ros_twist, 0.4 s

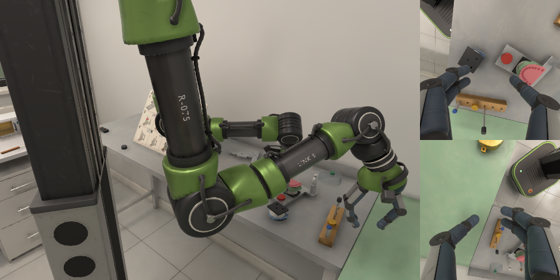R 519 -221 217, 0 0 -100, -86 50 0, 37, tips 0 -27 145, 12 26 147, -12 26 147. L 501 106 115, -1 -1 -100, 66 75 -1, 68, tips 0 43 145, 12 -42 147, -12 -42 147. Base. Camera 47 -609 639, 23 88 -41, 97 -25 0

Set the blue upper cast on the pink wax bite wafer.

right_twist: {linear: {x: 0.000, y: 0.000, z: 0.000}, angular: {x: 0.00, y: 0.00, z: 0.00}}
right_gripper: {position: 0.037}
right_thumb: {thumb_x: 0.000, thumb_y: 0.000, thumb_z: 0.000}
right_index: {index_x: 0.000, index_y: 0.000, index_z: 0.000}
right_middle: {middle_x: 0.000, middle_y: 0.000, middle_z: 0.000}
left_twist: {linear: {x: -0.067, y: -0.061, z: -0.029}, angular: {x: -0.01, y: 0.02, z: -0.95}}
left_gripper: {position: 0.068}
left_thumb: {thumb_x: 0.000, thumb_y: 0.000, thumb_z: 0.000}
left_index: {index_x: 0.000, index_y: 0.000, index_z: 0.000}
left_middle: {middle_x: 0.000, middle_y: 0.000, middle_z: 0.000}
cmd_vel: {linear: {x: 0.000, y: 0.000}, angular: {z: 0.000}}
